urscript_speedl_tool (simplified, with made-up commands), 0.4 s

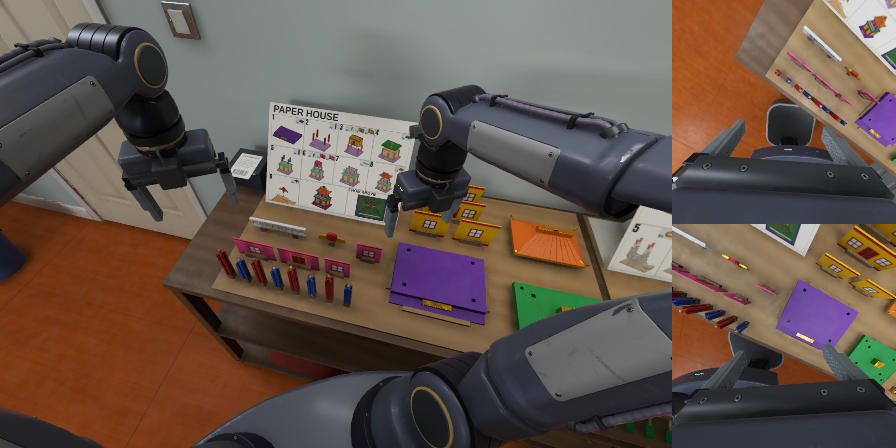R 157 446 364, 0 100 0, 96 0 29, 110. L -230 366 337, 0 100 0, 96 0 29, 110. Base. Camera 726, 0 78 63, 100 0 0

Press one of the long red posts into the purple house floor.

right: speedl(in_tool([-0.001, -0.001, -0.001, 0.00, 0.00, 0.00]), a=5)
right: rq_move(0)
left: speedl(in_tool([-0.001, -0.001, 0.000, 0.00, 0.00, 0.00]), a=5)
left: rq_move(0)
set_base([0.010, -0.008, 0.096])
